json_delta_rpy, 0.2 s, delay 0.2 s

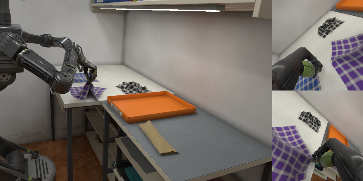R 469 -125 918, 2 -2 -100, 100 0 2, 0, tips 13 39 125, 24 49 125, 4 49 126, -10 43 56, -22 42 51. L 472 141 916, 3 1 -100, -100 0 -3, 0, tips 15 -41 124, 22 -47 124, 7 -47 124, -10 -43 56, -22 -42 51. Base. Camera 107 -1506 1318, 42 85 -30, 90 -42 7

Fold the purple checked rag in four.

{"right": {"position": {"x": -21.4, "y": 0.0, "z": 10.8}}, "left": {"position": {"x": -21.2, "y": -0.1, "z": 10.9}, "thumb": {"thumb_x": -0.5, "thumb_y": 2.0, "thumb_z": 0.5}, "index": {"index_x": 0.3, "index_y": -1.6, "index_z": 0.6}, "middle": {"middle_x": 0.1, "middle_y": -1.1, "middle_z": 0.5}, "ring": {"ring_x": 0.2, "ring_y": 1.0, "ring_z": 3.8}, "little": {"little_x": 0.8, "little_y": 1.6, "little_z": 3.4}}}
